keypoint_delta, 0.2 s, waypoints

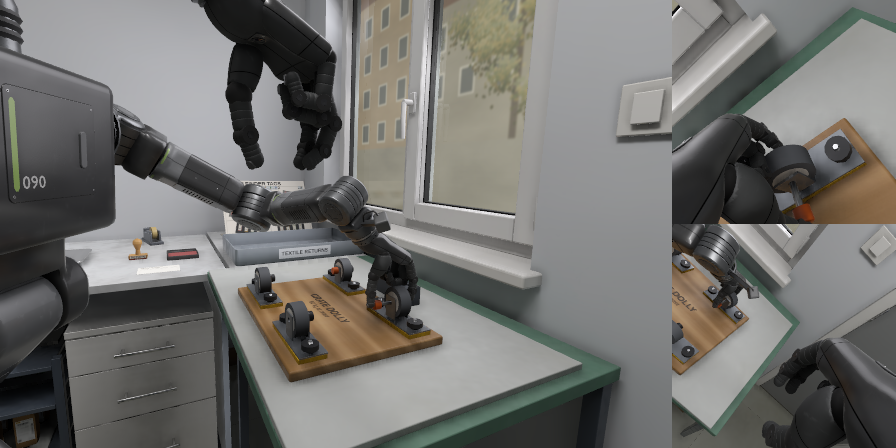R -52 -12 344, 0 100 0, 81 0 58, 37, tips 15 21 124, 24 72 125, 6 73 125, -10 40 66, -22 39 59. L 116 253 678, 0 100 0, -90 0 -43, 55, tips 15 1 124, 15 -93 125, 6 -44 74, -10 -40 66, -22 -39 60. Base. Camera 335, 0 15 99, 100 -2 0

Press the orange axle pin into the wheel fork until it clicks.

R500500501503499502496500497t500500500i501499500m500499500r500500500l500500500 L502500500548499525452499479t503455495i503541496m500500497r500500497l501500497 B500500500
